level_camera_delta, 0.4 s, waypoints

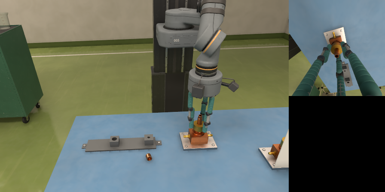R 178 473 604, 0 100 0, 48 0 -88, 39. Base. Camera 554, -2 50 86, 100 3 0

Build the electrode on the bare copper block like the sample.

R500500500501599499491 B500500500
